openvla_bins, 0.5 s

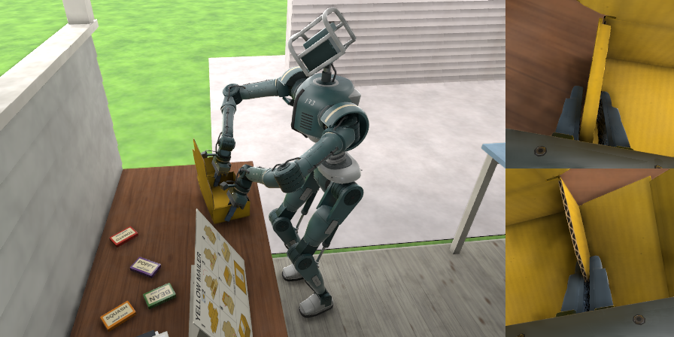R -172 68 1754, -28 85 44, -33 -52 79, 3. L -106 199 1567, -43 86 26, -30 -41 86, 17. Base. Camera 1839, 0 -83 -56

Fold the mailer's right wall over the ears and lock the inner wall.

127 96 109 127 125 132 64 128 116 119 128 128 128 36 128 128 128
